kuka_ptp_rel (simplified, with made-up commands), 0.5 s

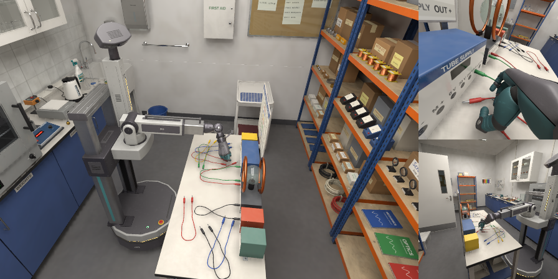R joints -4 86 112 -41 -70 112, 734 -74 41, 41 0 -91, -1 -100 0, 21, tips 16 19 106, 17 73 105, 7 36 87, -9 31 79, -18 32 70. Torso joints 611. Base. Camera 650 -1371 1152, -4 81 -59, 100 6 1

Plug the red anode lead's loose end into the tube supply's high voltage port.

PTP_REL {A1 0.06, A2 0.04, A3 -0.5, A4 0.02, A5 0.01, A6 -0.07}
GRIP(9.2)
SET_thumb({thumb_x 0.8, thumb_y 4.2, thumb_z -0.3})
SET_index({index_x 1.1, index_y -2.8, index_z 0.5})
